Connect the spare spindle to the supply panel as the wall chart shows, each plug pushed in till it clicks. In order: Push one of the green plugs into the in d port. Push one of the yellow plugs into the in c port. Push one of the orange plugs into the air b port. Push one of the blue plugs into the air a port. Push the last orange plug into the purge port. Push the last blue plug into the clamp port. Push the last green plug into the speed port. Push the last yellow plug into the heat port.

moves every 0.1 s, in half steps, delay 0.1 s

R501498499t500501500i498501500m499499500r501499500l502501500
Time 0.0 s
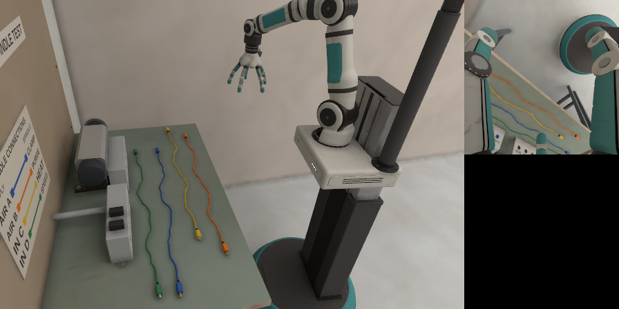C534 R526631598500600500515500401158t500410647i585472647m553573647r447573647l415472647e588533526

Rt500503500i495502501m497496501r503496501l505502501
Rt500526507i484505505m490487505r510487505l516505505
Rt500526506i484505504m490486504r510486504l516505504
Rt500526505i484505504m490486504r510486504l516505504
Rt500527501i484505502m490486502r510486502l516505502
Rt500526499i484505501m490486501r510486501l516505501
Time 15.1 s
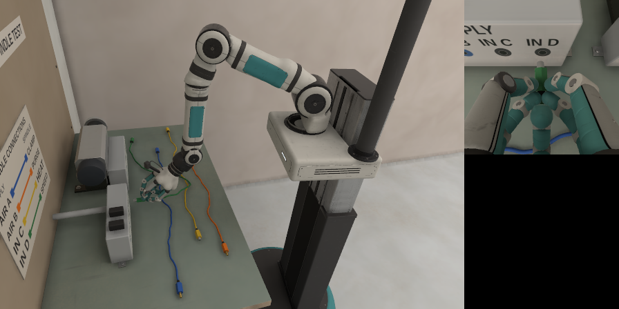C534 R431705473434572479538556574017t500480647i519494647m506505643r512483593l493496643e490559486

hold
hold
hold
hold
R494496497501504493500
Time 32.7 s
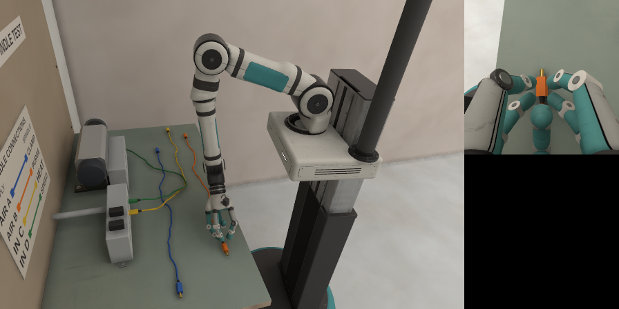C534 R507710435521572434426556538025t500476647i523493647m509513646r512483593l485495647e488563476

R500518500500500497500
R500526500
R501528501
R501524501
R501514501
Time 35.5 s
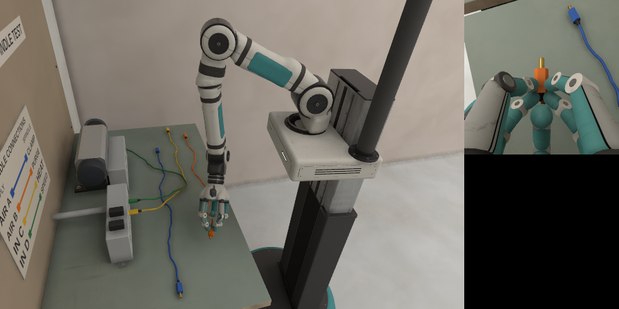C534 R494701438495576435449554567018t500480647i519494647m507507644r512483593l491495644e493552478

R429488514506562500500
R424494514504562501500
R421498514503562503500
R417502513501564504500
R412506512500564506500
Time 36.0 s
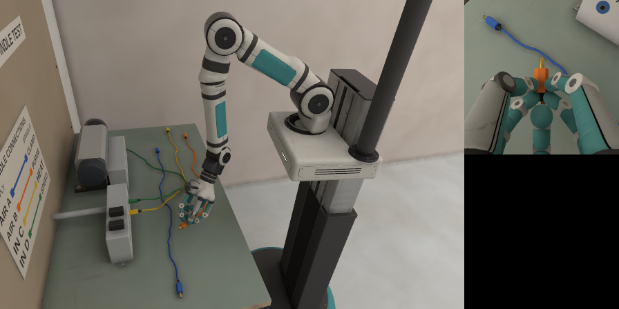C534 R473699442462579451494551586018t500480647i519494647m507507644r512483593l491495644e497548473

R407510509499562507500
R404516506496556510500
R412520500496544510500
R428520496496530510500
R449514495497514508500
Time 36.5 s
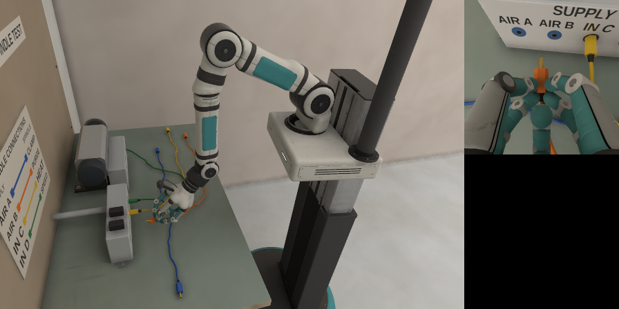C534 R451702444440575473532553578018t500480647i519494647m507507644r512483593l491495644e495554463

R470510496
R487506499500500503500
hold
hold
hold
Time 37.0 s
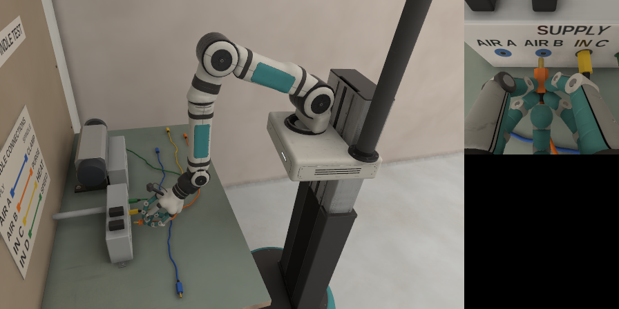C534 R440705443434572478537556574018t500480647i519494647m507507644r512483593l491495644e493559461

R499498501503502494500
R496496501504502487500
R494496500506502483500
R493496501506502480500
R493496501506504480500
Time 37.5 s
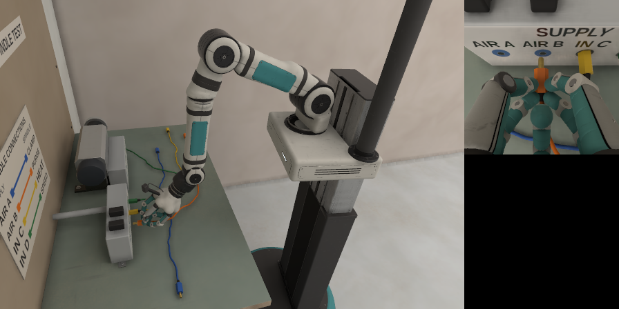C534 R439705443441579482543550575018t500480647i519494647m507507644r512483593l491495644e495556461

R493494501506504483500
R494496500
R493498499
R492498500
R492498500
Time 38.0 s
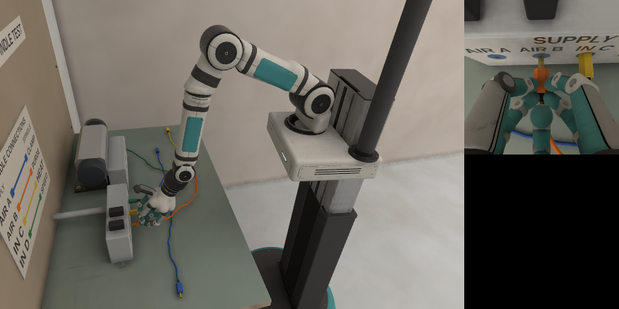C534 R437705443448584485549543576018t500480647i519494647m507507644r512483593l491495644e496554461

R490496499
R492496497
R494496500
hold
hold
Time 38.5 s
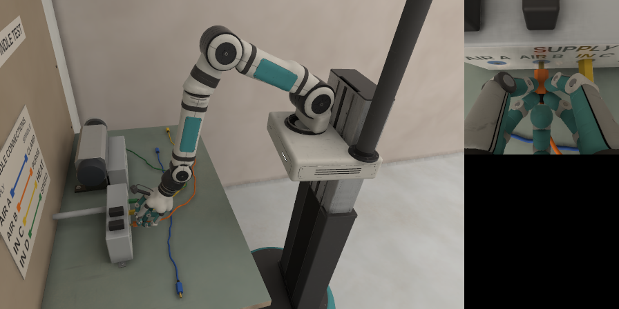C534 R435705442449585485549543576018t500480647i519494647m506508645r512483593l490496645e496554461

hold
R489496497497498508500
R480496494493496516500
R477494494490498521500
R477490494492498523500
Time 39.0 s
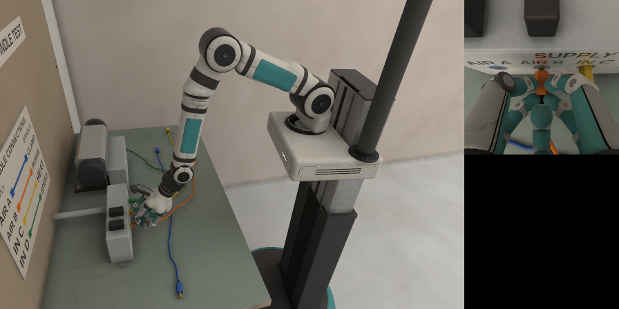C534 R434705441444581482545548575019t500480647i519494647m505510645r512483593l489499645e495556461

R475490492493498524500
R470488490493498524500l515500492
R470488490494500517500m495485492
R463486489m495485491l515499492
R463488489
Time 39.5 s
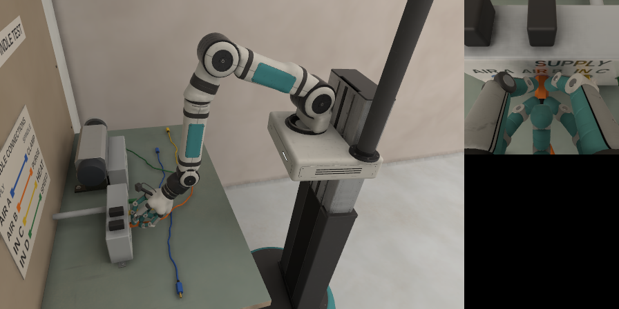C534 R431704441434572479537557574022t500480647i519494647m501515646r512483593l486504645e493559461

R467490490
R480498494
R493502499
R504506501
R510506504
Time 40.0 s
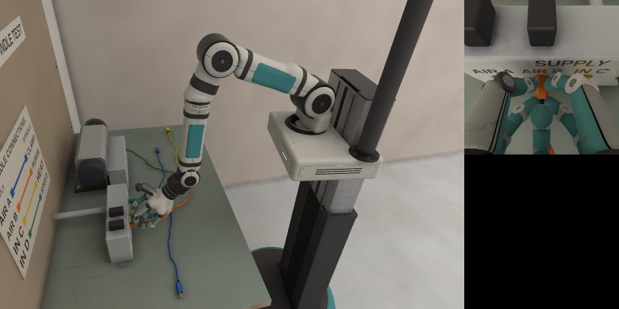C534 R432704441433571478537557573021t500480647i519494647m503514645r512483593l487502645e493560461

R508502503
Rl512503493
Rm490490492l511505493
hold
Rt500496500i504499500m503504500l495498500
Rm505505500l494497500
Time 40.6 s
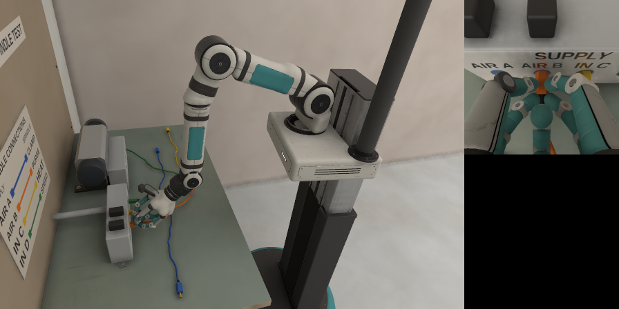C534 R433705441432570478536558573019t500480647i519494647m506510645r512483593l490498645e493561461

Rl494497500
Rm505505500l494497500
Rm501501501l497499501
Rm500499501l500500502
Rm498498501l502501502
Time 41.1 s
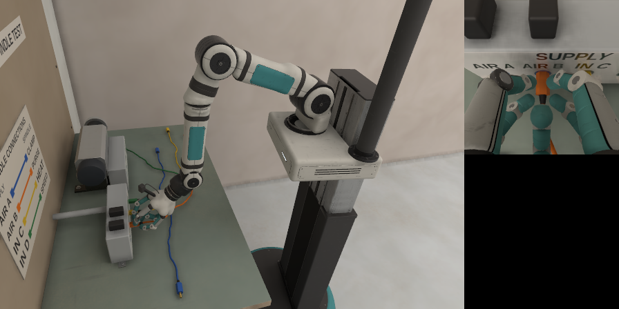C534 R433705441432570478536558573027t500476647i523492647m511516645r512483593l483495644e493561461

Rm499498501
hold
hold
R507486501500498500500
R513472499500496500500
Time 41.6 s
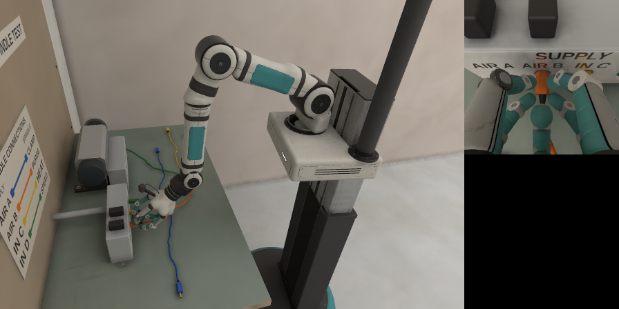C534 R433705441432570478536558573025t500476647i523492647m510514647r512483593l484495646e493561461

R530456484497484500500
R549452467499470499500
R561460450497454497500
R565476435496442496500
R563492430496436496500
